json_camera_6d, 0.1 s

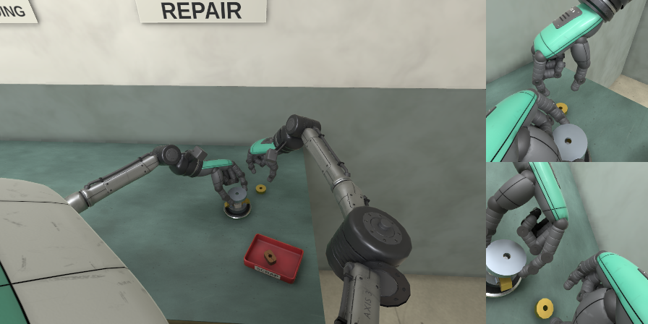R 53 34 886, 3 75 66, -78 -39 48, 25, tips 15 19 124, 15 75 125, 7 44 74, -10 40 66, -21 39 59. L -14 85 840, 50 82 26, -59 55 -59, 29, tips 15 -16 124, 15 -75 125, 6 -45 62, -10 -43 56, -22 -42 51. Base. Camera 687, -2 -75 -66
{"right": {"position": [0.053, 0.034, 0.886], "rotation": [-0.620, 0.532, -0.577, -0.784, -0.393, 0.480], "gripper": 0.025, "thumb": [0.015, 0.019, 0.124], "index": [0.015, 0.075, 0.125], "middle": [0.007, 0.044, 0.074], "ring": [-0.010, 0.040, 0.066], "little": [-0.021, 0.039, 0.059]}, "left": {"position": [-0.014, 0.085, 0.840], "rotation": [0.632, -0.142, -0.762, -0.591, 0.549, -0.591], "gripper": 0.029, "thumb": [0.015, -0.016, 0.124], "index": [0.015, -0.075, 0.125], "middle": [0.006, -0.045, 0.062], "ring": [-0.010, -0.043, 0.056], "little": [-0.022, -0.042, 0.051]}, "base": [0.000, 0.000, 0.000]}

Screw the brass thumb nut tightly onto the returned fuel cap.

{"right": {"position": [0.053, 0.034, 0.886], "rotation": [-0.620, 0.532, -0.577, -0.784, -0.394, 0.480], "gripper": 0.025, "thumb": [0.015, 0.019, 0.124], "index": [0.015, 0.075, 0.125], "middle": [0.007, 0.044, 0.074], "ring": [-0.010, 0.040, 0.066], "little": [-0.021, 0.039, 0.059]}, "left": {"position": [-0.015, 0.088, 0.843], "rotation": [0.643, -0.123, -0.756, -0.591, 0.549, -0.591], "gripper": 0.014, "thumb": [0.015, -0.033, 0.122], "index": [0.017, -0.058, 0.122], "middle": [0.006, -0.045, 0.062], "ring": [-0.010, -0.043, 0.056], "little": [-0.022, -0.042, 0.051]}, "base": [0.000, 0.000, 0.000]}
